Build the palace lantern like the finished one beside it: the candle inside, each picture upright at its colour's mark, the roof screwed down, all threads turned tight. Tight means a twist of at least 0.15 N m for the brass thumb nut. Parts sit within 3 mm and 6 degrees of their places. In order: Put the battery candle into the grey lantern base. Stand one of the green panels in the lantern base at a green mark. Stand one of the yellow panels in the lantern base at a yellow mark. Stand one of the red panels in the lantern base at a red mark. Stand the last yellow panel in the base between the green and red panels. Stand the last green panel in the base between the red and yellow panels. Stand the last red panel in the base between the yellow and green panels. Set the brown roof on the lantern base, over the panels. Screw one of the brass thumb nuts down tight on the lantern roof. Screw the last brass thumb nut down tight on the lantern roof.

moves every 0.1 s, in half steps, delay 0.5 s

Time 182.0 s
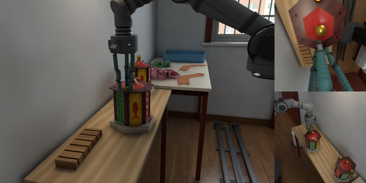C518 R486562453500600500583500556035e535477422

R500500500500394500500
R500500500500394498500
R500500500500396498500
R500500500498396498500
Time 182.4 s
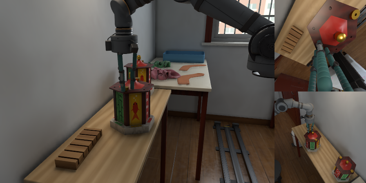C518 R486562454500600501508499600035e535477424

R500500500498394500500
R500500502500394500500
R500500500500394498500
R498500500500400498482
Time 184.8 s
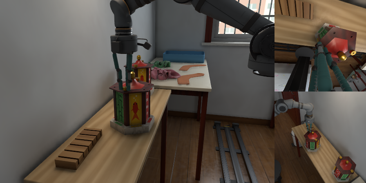C518 R486562453500600500455501589023e536477425

R503500504500608500500
R503500504502608500500
R504500501502608500500
R504500501502608500500
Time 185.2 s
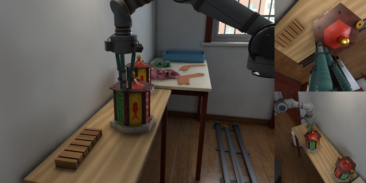C518 R485562453500600500543500590023e535477423

R504500501502608500500
R504500501502608500500
R504500501502608500500
R504500501502608500500
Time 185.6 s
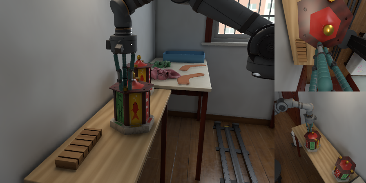C518 R485562453500600500595500530023e534478422

R504500501502608500500
R504500501502606500500
R504500501502608500500
R504500499502608500500
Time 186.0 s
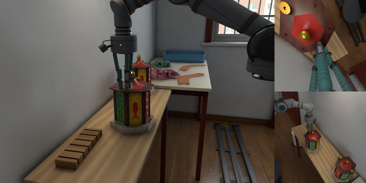C518 R485562453500600500592500461023e533479420

R504500499502608500500
R504500499500604500500
R500500500500482500500
hold
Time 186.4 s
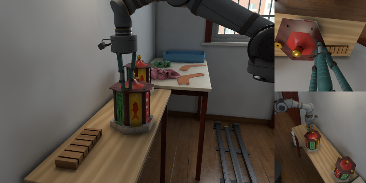C518 R485562453500600500536500407023e532480418

hold
hold
hold
R502500502500508500500
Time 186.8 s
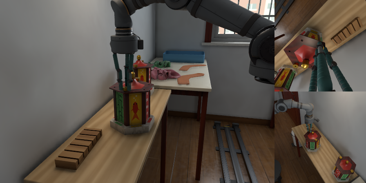C518 R485562453500600500492500400024e532481417

R502500502500516500500
R502500502500516500500
hold
hold
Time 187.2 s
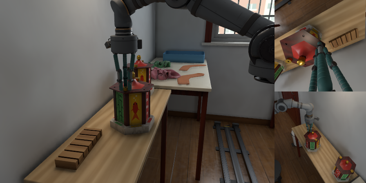C518 R485562453500600500504500400023e532481417

R502500502500502500513
hold
hold
hold
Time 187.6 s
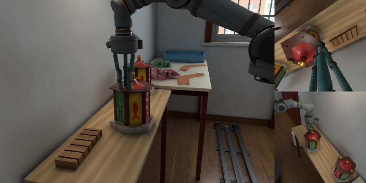C518 R485562453500600500496500400023e532481417

hold
hold
hold
hold
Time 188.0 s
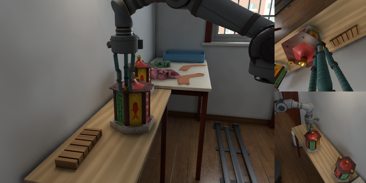C518 R486562454500600500495500400036e532481418

R502472498
R512444496
R541432490
R570438480
R587448473
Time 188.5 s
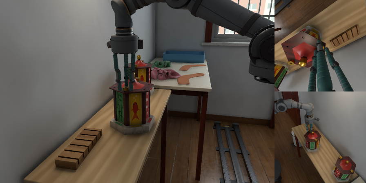C518 R486562454500600500495500400036e532481417

R593460473500500498528
R588470477
R576474479
R550484485
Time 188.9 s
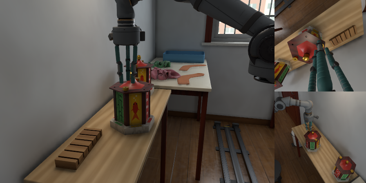C518 R491551452499600500495500400036e539470413

R525492492
R510500499
hold
hold
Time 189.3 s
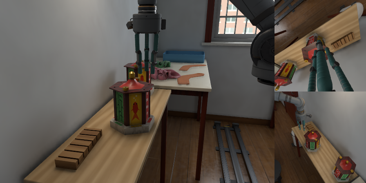C518 R510543447499600501495501400045e552457403

hold
hold
hold
hold
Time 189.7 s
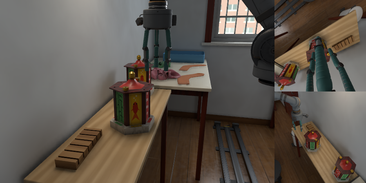C518 R515541446499600500495500400064e554456402

hold
hold
hold
hold
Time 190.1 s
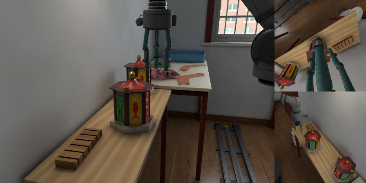C518 R515541446500600500495500400064e554456402

hold
hold
hold
hold
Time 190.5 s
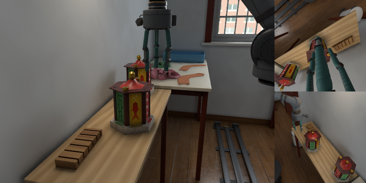C518 R515541446500600500495500400064e554456402

done
